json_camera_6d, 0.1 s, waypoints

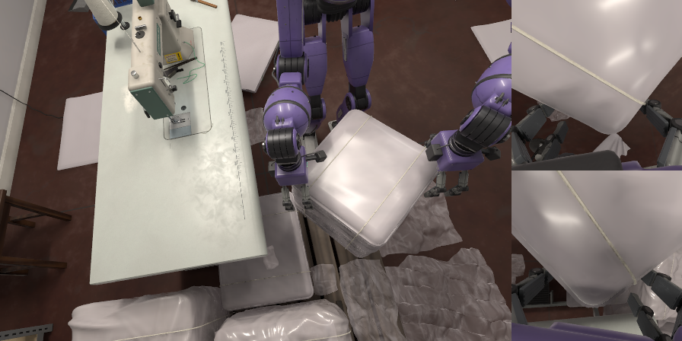R 134 51 882, 29 46 84, -4 88 -47, 128. L 506 4 835, 10 39 91, -3 -92 40, 128. Camera 1642, -14 -36 -92
{"right": {"position": [0.134, 0.051, 0.882], "rotation": [0.956, -0.104, -0.274, -0.041, 0.879, -0.475], "gripper": 0.128}, "left": {"position": [0.506, 0.004, 0.835], "rotation": [-0.995, 0.064, 0.079, -0.027, -0.917, 0.398], "gripper": 0.128}}

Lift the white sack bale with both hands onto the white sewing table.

{"right": {"position": [0.122, 0.058, 0.852], "rotation": [0.933, -0.239, -0.271, 0.075, 0.861, -0.503], "gripper": 0.128}, "left": {"position": [0.440, -0.037, 0.832], "rotation": [-0.992, 0.127, -0.010, -0.120, -0.907, 0.404], "gripper": 0.128}}
